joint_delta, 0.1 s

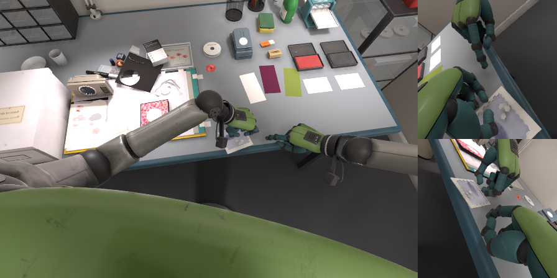R joints 75 54 -129 101 34 10 25, 422 -174 15, 11 23 -97, 36 90 26, 0, tips 32 78 94, 29 109 122, 6 40 64, -10 38 59, -22 37 55. L joints 20 19 -47 100 41 -63 -24, 425 -24 23, 1 -2 -100, -35 94 -2, 4, tips 17 -33 106, 18 -61 107, 7 -44 74, -10 -40 66, -21 -39 60. Camera 107 13 681, 39 9 -92, 23 -97 0

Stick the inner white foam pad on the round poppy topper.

R605408358420450620622500t500500500i500500500m500500500r500500500l501500501 L470493513523431503574501t500500500i500500500m500500499r500500500l500500500
